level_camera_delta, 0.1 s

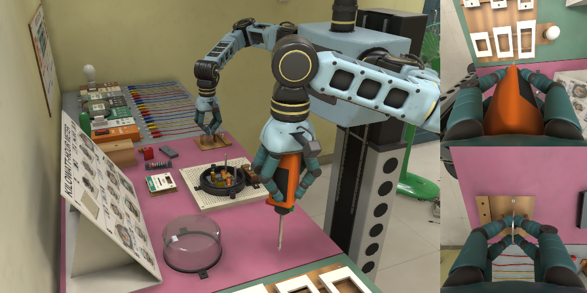R -50 555 1245, 0 100 -1, -93 0 -37, 0, tips 18 -7 130, 19 6 130, -19 6 130, -19 -8 129. L 106 354 544, 0 100 0, -97 0 -26, 19, tips 19 17 130, 19 -18 130, -19 -17 130, -19 17 130. Base. Camera 612, -1 45 89, 100 1 0

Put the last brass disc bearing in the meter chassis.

R500502500500500500500t500509496i500486493m500490496r500510495 L501499501500500500485t498473486i502543467m502542469r502457468 B500500500
